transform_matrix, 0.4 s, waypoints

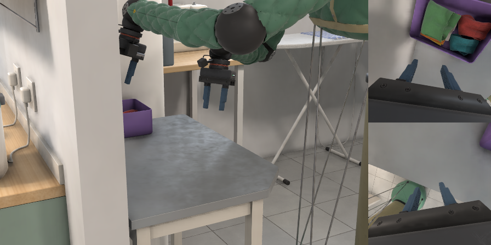R 479 -145 97, 20 19 -96, 70 -71 0, 47. L 785 -164 211, 33 7 -94, -90 -28 -34, 59. Base. Camera 1019 1442 560, -25 -92 -30, -96 27 -2
right matrix: 0.686 0.700 0.197 0.479 0.673 -0.714 0.193 -0.145 0.276 0.001 -0.961 0.097; gripper: 0.047
left matrix: 0.282 -0.899 0.334 0.785 -0.959 -0.276 0.068 -0.164 0.031 -0.339 -0.940 0.211; gripper: 0.059
base: 0.000 0.000 0.000

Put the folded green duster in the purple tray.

right matrix: 0.695 0.691 0.199 0.477 0.664 -0.723 0.191 -0.146 0.276 -0.001 -0.961 0.105; gripper: 0.053
left matrix: 0.374 -0.881 0.289 0.752 -0.926 -0.371 0.066 -0.110 0.049 -0.292 -0.955 0.218; gripper: 0.062
